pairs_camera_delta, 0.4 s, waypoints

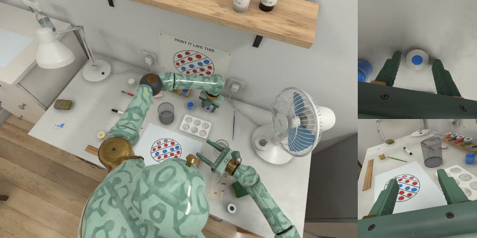R 109 127 858, -76 -48 43, 63 -69 35, 64. L 159 -62 1079, -2 46 89, 85 47 -22, 52. Base. Camera 1700, 1 -46 -89

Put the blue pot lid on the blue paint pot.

R: position x=+0 y=+0 z=+0 | L: position x=-1 y=+2 z=+4 rotation rx=-0.1 ry=+0.0 rz=+0.0 grip=-11 | base forward=+0 left=+0 turn_left=+0.0
